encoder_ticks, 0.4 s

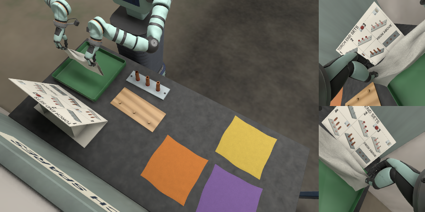R joints 72 45 -48 102 85 -112 100, 558 -124 202, 0 0 -100, 100 -4 0, 0, tips 14 34 103, 20 47 104, 4 46 105. L joints 66 29 -34 96 78 -123 92, 567 83 201, 0 0 -100, -100 4 0, 0, tips 13 -35 103, 18 -45 105, 3 -45 104. Torso joints 278. Base. Camera 972 697 1028, -38 -19 -91, -48 88 2
2872,2564,1506,3209,3011,770,3181,0,14,34,103,20,47,104,4,46,105,2804,2383,1660,3144,2930,648,3098,0,13,-35,103,18,-45,105,3,-45,104,278,0,0,2048

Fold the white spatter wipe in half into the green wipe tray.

2871,2525,1516,3084,2948,850,3062,0,16,55,93,17,33,98,4,38,100,2835,2345,1653,3005,2846,763,2982,0,16,-59,91,16,-27,97,3,-39,101,278,0,0,2048
